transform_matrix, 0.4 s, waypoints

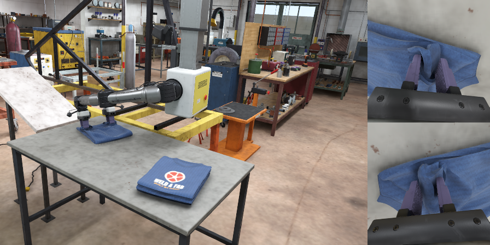R 574 35 40, -24 11 -96, -87 41 27, 28. L 656 208 39, -24 12 -96, 87 -41 -27, 28. Base. Camera -681 1681 762, 36 -87 -32, -91 -40 7
right matrix: -0.423 -0.873 -0.243 0.574 -0.906 0.408 0.115 0.035 -0.001 0.269 -0.963 0.040; gripper: 0.028
left matrix: 0.429 0.870 -0.242 0.656 0.903 -0.413 0.115 0.208 0.001 -0.268 -0.963 0.039; gripper: 0.028
base: 0.000 0.000 0.000

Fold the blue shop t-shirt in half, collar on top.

right matrix: -0.424 -0.901 -0.096 0.595 -0.906 0.422 0.041 0.024 0.003 0.104 -0.995 0.035
left matrix: 0.429 0.898 -0.095 0.678 0.904 -0.426 0.045 0.198 0.000 -0.105 -0.994 0.035
base: 0.000 0.000 0.001
